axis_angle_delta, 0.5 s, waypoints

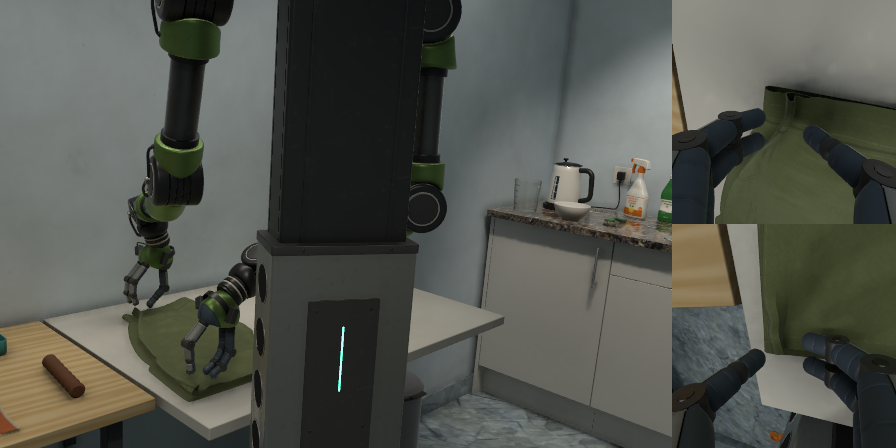R 92 190 53, -16 30 -94, 44 -83 -34, 31, tips 0 -25 145, 12 24 147, -12 24 147. L 526 283 53, -16 31 -94, 44 -83 -35, 32, tips 0 25 145, 12 -24 147, -12 -24 146. Base. Camera -1155 361 605, 93 -32 -20, -31 -95 6

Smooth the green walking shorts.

right position: -1.6 2.6 -1.9; rotation: -0.30 0.91 0.28 0.1; gripper: 3.1; thumb: 0.0 -0.1 0.0; index: 0.0 0.0 0.0; middle: 0.0 0.0 0.0
left position: -1.1 2.8 -1.9; rotation: -0.50 -0.87 0.03 0.2; gripper: 3.2; thumb: 0.0 0.1 0.0; index: 0.0 -0.1 0.0; middle: 0.0 0.0 0.0
base: 0.0 0.0 0.0
